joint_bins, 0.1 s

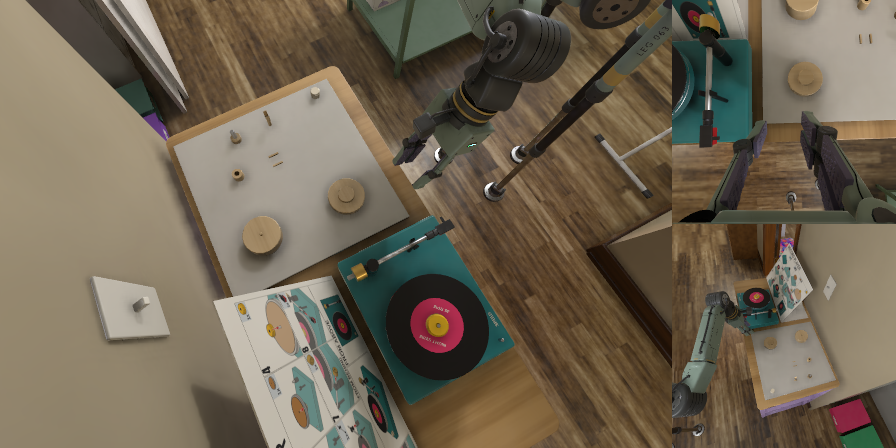R joints 59 109 -76 106 90 -91 -108, 767 -58 137, 36 -16 -92, -40 -92 0, 43. Torso joints 618. Base. Camera 1047 31 683, -19 -22 -96, -67 75 -4

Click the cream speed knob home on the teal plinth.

138 125 128 132 125 130 127 92 129 128 128 128
